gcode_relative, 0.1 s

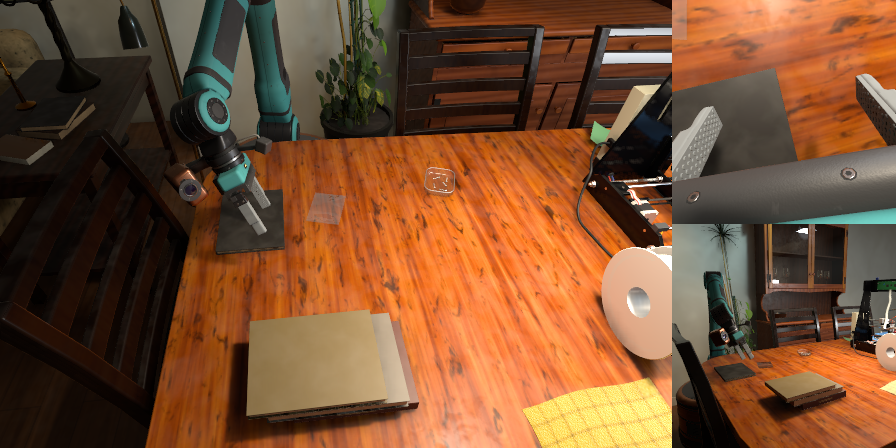R 735 -24 97, 26 39 -88, 96 -3 27, 110. Camera 1381 57 680, -71 8 -69, 11 99 0

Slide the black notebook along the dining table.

G91 G1 X-11.8 Y-5.4 Z-4.4 A0.1 B3.6 C0.4 S110.0
